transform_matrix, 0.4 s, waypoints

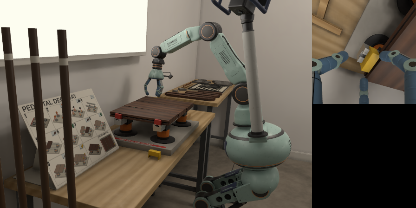R 498 -58 171, 1 15 -99, 2 99 15, 65, tips 0 -41 146, 35 20 147, -35 20 147. Base. Camera -100 1584 499, 33 -92 -22, -94 -34 5
matrix: -1.000 0.020 0.008 0.498 0.021 0.988 0.151 -0.058 -0.005 0.152 -0.988 0.171; gripper: 0.065; thumb: 0.000 -0.041 0.146; index: 0.035 0.020 0.147; middle: -0.035 0.020 0.147
base: 0.000 0.000 0.000

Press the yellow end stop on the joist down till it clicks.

matrix: -1.000 0.019 0.006 0.497 0.020 0.984 0.177 -0.060 -0.002 0.177 -0.984 0.146; thumb: 0.000 -0.040 0.146
